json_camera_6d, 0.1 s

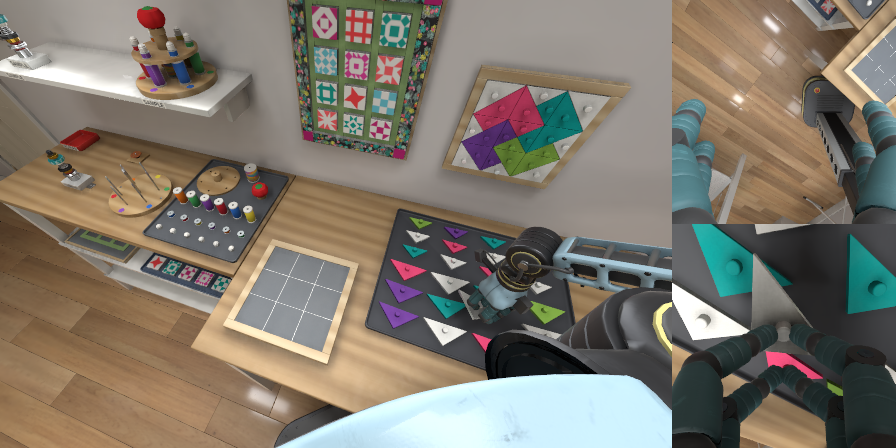R 345 199 619, 4 69 72, 94 -26 20, 7, tips 19 -12 130, 19 12 131, -19 4 130, -19 -7 130. L -516 -56 215, 0 62 79, 93 -28 22, 112, tips 19 66 131, 19 -66 131, -19 -66 131, -19 66 131. Base. Head -21 52. Camera 688, 0 -61 -79
{"right": {"position": [0.345, 0.199, 0.619], "rotation": [-0.327, -0.676, 0.660, 0.944, -0.262, 0.199], "gripper": 0.007, "thumb": [0.019, -0.012, 0.130], "index": [0.019, 0.012, 0.131], "middle": [-0.019, 0.004, 0.130], "ring": [-0.019, -0.007, 0.130]}, "left": {"position": [-0.516, -0.056, 0.215], "rotation": [-0.360, -0.735, 0.575, 0.933, -0.283, 0.222], "gripper": 0.112, "thumb": [0.019, 0.066, 0.131], "index": [0.019, -0.066, 0.131], "middle": [-0.019, -0.066, 0.131], "ring": [-0.019, 0.066, 0.131]}, "base": [0.000, 0.000, 0.000], "head": [-0.368, 0.908]}

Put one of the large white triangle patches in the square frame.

{"right": {"position": [0.266, 0.179, 0.630], "rotation": [-0.029, -0.718, 0.695, 1.000, -0.026, 0.015], "gripper": 0.000, "thumb": [0.019, -0.004, 0.127], "index": [0.019, -0.002, 0.126], "middle": [-0.019, -0.006, 0.125], "ring": [-0.019, 0.004, 0.125]}, "left": {"position": [-0.516, -0.057, 0.216], "rotation": [-0.360, -0.735, 0.574, 0.933, -0.284, 0.221], "gripper": 0.112, "thumb": [0.019, 0.066, 0.131], "index": [0.019, -0.066, 0.131], "middle": [-0.019, -0.066, 0.131], "ring": [-0.019, 0.066, 0.131]}, "base": [0.000, 0.000, 0.000], "head": [-0.368, 0.908]}
